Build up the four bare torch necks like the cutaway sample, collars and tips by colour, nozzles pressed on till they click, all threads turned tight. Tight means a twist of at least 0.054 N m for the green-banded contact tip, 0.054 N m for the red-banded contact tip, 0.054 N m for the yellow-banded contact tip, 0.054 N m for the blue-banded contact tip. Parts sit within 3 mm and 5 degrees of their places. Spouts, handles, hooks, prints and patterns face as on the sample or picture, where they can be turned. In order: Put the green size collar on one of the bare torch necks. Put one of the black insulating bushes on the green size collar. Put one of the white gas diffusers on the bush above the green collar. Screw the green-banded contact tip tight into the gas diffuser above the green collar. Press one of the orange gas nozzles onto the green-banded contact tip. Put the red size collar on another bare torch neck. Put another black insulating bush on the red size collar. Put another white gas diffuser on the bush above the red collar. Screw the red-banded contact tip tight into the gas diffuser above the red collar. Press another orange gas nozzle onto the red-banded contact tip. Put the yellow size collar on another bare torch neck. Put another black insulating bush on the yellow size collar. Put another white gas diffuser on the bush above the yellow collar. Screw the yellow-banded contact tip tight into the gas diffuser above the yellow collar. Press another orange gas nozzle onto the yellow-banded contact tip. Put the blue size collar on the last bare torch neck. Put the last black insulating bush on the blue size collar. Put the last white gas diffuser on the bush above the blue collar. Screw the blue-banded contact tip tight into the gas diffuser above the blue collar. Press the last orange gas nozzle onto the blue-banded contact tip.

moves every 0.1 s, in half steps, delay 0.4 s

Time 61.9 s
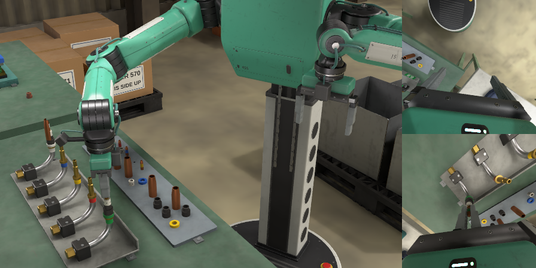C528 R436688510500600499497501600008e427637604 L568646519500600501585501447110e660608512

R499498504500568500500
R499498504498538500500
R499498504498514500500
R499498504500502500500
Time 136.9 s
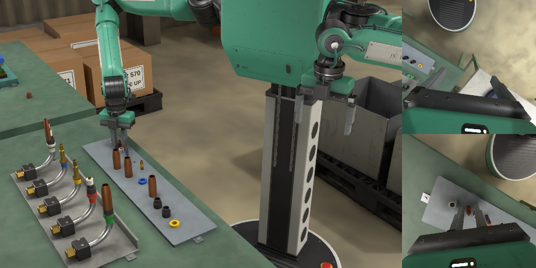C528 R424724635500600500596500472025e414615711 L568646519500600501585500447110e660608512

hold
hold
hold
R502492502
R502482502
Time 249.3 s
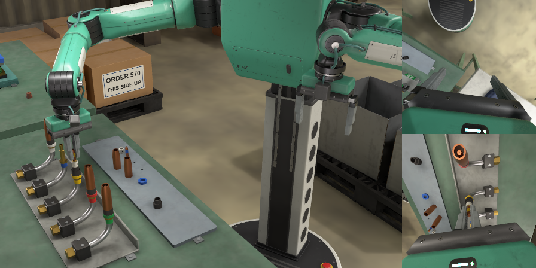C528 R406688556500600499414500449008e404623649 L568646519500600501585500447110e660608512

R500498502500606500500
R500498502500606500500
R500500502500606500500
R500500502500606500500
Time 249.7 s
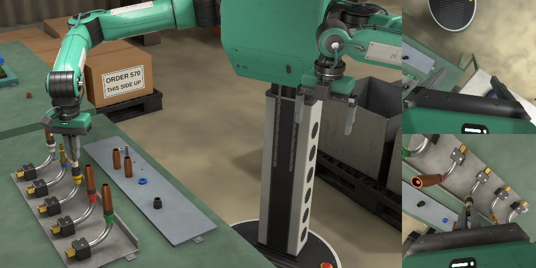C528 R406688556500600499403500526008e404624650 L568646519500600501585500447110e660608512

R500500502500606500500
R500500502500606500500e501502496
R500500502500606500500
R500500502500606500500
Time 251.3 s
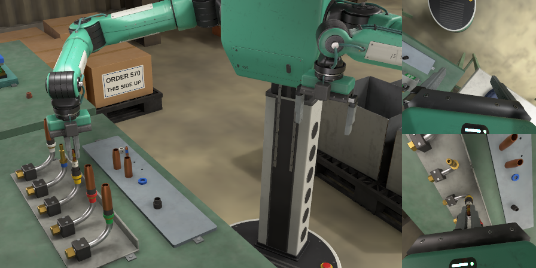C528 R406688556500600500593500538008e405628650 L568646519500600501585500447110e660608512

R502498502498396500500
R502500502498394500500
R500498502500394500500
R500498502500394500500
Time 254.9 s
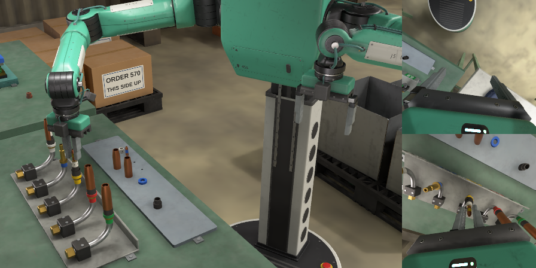C528 R406688556500600500589500455017e404620649 L568646519500600501585500447110e660608512

R500498502500606500500
R500498502500606500500
R500498502500606500500
R500500502500606500500
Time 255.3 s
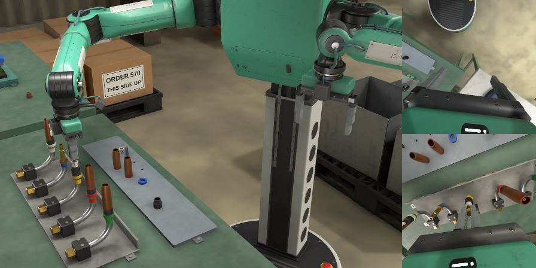C528 R406688556500600500533500406008e404622649 L568646519500600501585500447110e660608512

R500500502500606500500e501500494
R500500502500606500500
R500500502500606500500
R500500502500606500500
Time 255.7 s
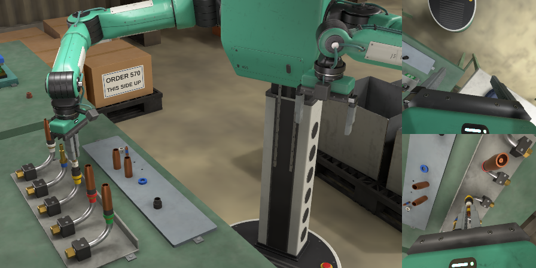C528 R406688556500600499457500410008e404622649 L568646519500600501585500447110e660608512

R500500502500606500500
R500500502500606500500
R500500502500606500500
R500500502500606500500
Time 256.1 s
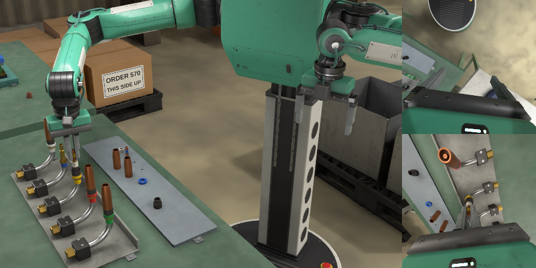C528 R406688556500600499405500467008e404623650 L568646519500600501585501447110e660608512

R500500502500606500500e501502494
R500500502500606500500
R500500502500606500500
R500500502500606498500
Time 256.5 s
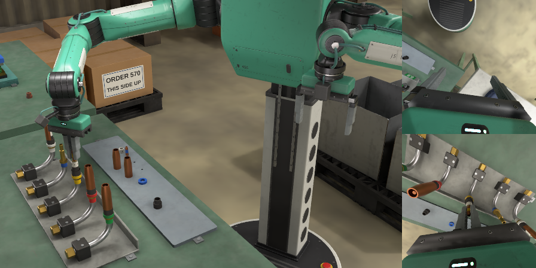C528 R406688556500600499410500544008e405624650 L568646519500600501585501447110e660608512

R500500502500606498500
R500500502500606500500
R500500502500606500500
R500500502500606498500e501502496
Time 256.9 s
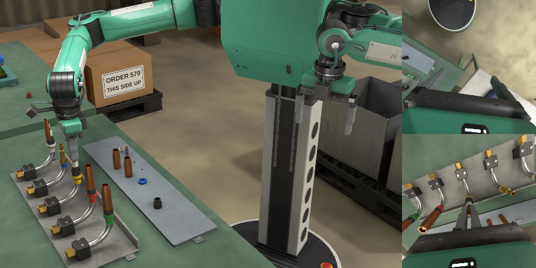C528 R406688556499600499468500595008e405625650 L568646519500600501585500447110e660608512

R500500502500604500500
R500500502500588500500
R500500502500568500500
R500500502500538500500
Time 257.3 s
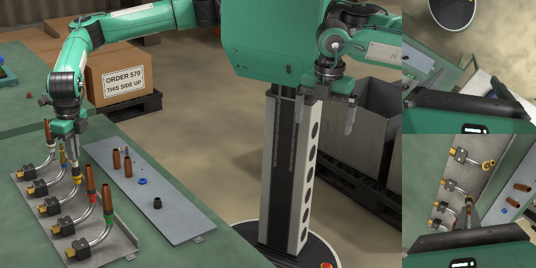C528 R406688556499600500545501589008e405627650 L568646519500600501585501447110e660608512

R500500502500514500500
hold
hold
R500500502500468500510
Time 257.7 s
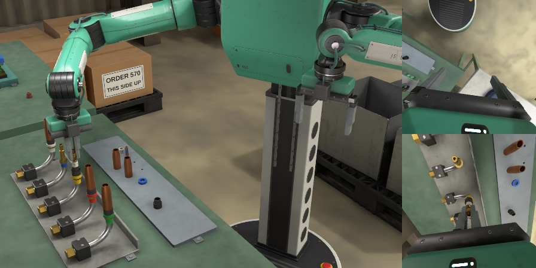C528 R406688556499600500590501544008e405627649 L568646519500600501585501447110e660608512

R500500502500434500508
R500498502498412500500
R500496502498400500500
R502496502500396500500
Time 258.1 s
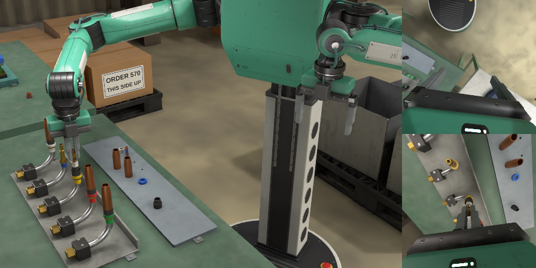C528 R406688556499600500593500537008e405628649 L568646519500600501585500447110e660608512

R502498502500394500500e499490494
R502498502500394500500
R500498502500394500500
R500498502500394500500
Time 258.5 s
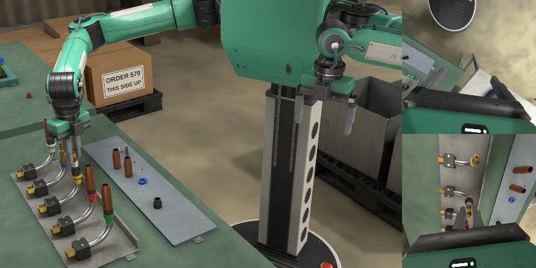C528 R406689556499600499555501583016e405627650 L568646519500600501585500447110e660608512

R500498502500394500500
R502498502500394500500
R502498502500394500500
R500498502500394500500e499490496
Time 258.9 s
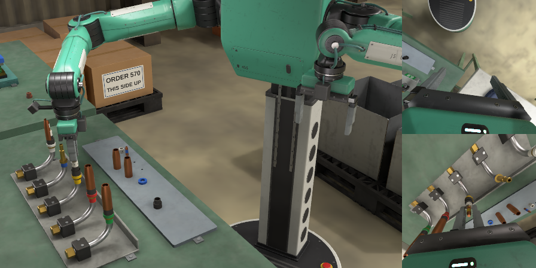C528 R406689556500600500480500598016e405625650 L568646519500600501585500447110e660608512

R500498502498394500500
R500498502498394500500
R503498504500394500500
R502498502500394500500
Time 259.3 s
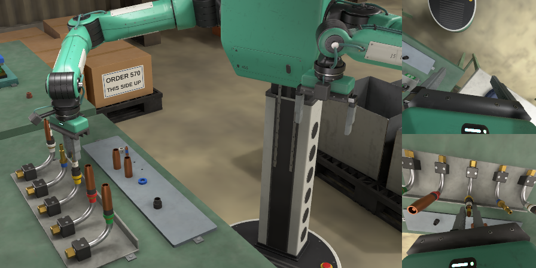C528 R406688556500600500416500554016e405625649 L568646519500600501585500447110e660608512

R500498502500394500500
R500498502500394500500
R502498502500394500500e501494492
R502498502500394500500
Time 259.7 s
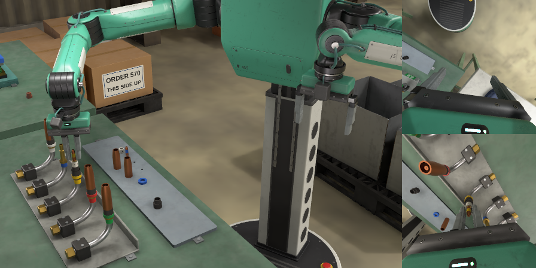C528 R406688556500600499402499479016e404623650 L568646519500600501585500447110e660608512

R500498502500394500500
R500498502500394500500
R500498502500394500500
R502498502500394500500e501494492
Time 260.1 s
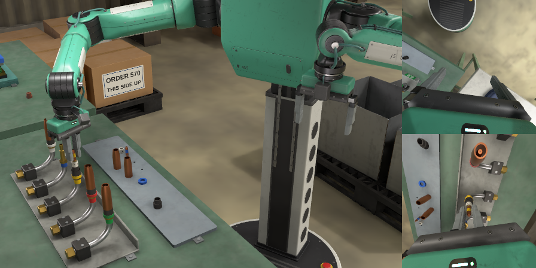C528 R406688556500600500447500415016e404622649 L568646519500600501585500447110e660608512

R502498502500394500500
R502498502500394500500
R500500502500398500500
R500498502500412500500
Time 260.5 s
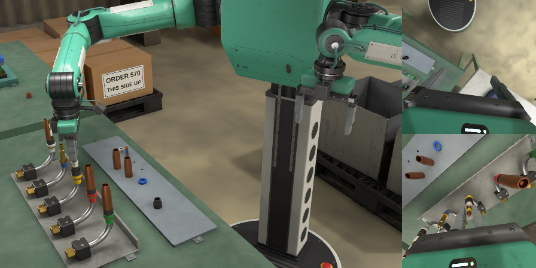C528 R406688556500600500523500403016e404622649 L568646519500600501585500447110e660608512

R500498502500432500500
R500498502500462500500
R500498502500486500500
hold
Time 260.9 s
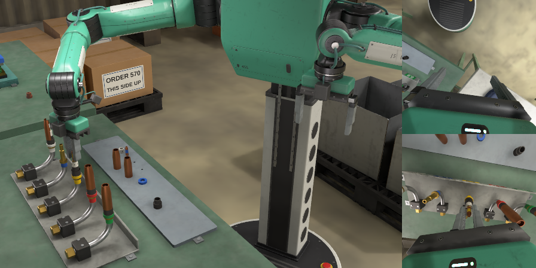C528 R406688556500600500585500447016e404621649 L568646519500600501585500447110e660608512

hold
R502498502500532500483
R502498502500564500500e501500494
R502498502500588500500
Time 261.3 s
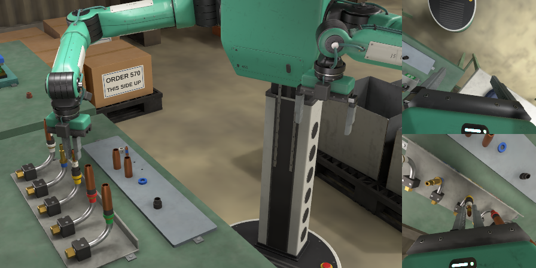C528 R406688556500600500597500477016e404621649 L568646519500600501585500447110e660608512

R500498502500600500500
R500498502500606500500
R500498502500608500500
R500498502500608500500e501502494
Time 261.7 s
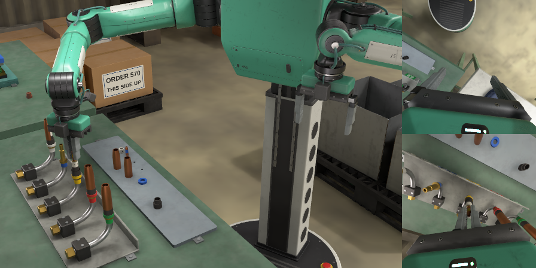C528 R406688556500600500589500455009e404620649 L568646519500600501585500447110e660608512

R500498502500606500500
R500498502500606500500
R500498502500606500500
R500498502500608500500
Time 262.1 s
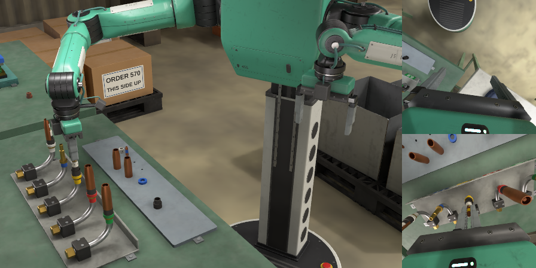C528 R406688556500600500533500406008e404622649 L568646519500600501585500447110e660608512

R500498502500608500500e501500494
R500498502500608500500
R500498502500606500500
R500498502500606500500
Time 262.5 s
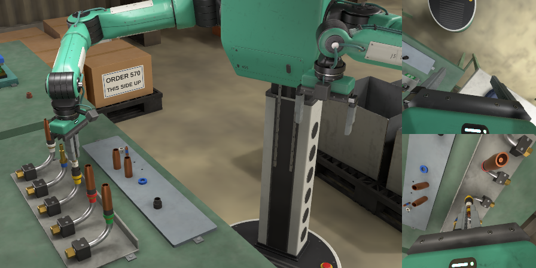C528 R406688556500600500456500410008e404622649 L568646519500600501585500447110e660608512

R500498502500606500500
R500498502500608500500
R500498502500608500500
R500498502500608500500
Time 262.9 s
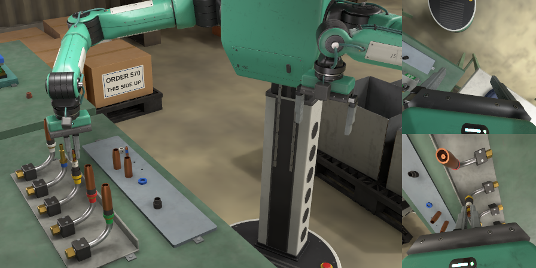C528 R406689556500600499405500469008e404623649 L568646519500600501585501447110e660608512

R500498502500604500500e501500494
R500498502500588500500
R500498502500568500500
R500498502500540500500
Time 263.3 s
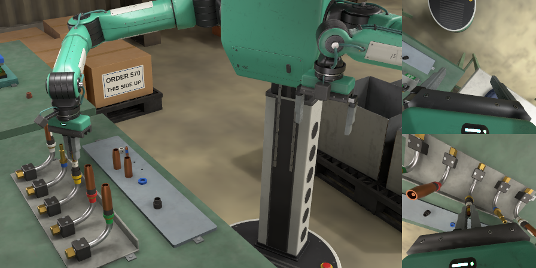C528 R406689556500600499412500547008e405624650 L568646519500600501585500447110e660608512

hold
hold
hold
R500498502500502500526
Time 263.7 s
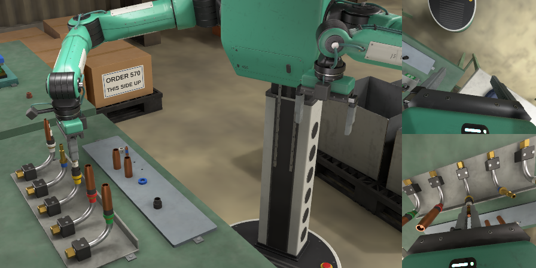C528 R406689556499600500458500591008e405625650 L568646519500600501585500447110e660608512

hold
hold
hold
R502490502
